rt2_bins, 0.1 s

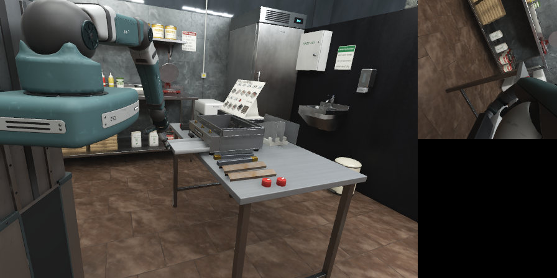R 126 675 822, 36 15 -92, -38 93 0, 29, tips 17 16 124, 18 74 125, 7 45 63. Base. Camera 334 -441 1205, 1 96 -29, 100 1 6

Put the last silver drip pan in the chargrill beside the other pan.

0 142 133 128 132 123 128 219 128 128 128 128 128 128 128 128 128 128 128 128
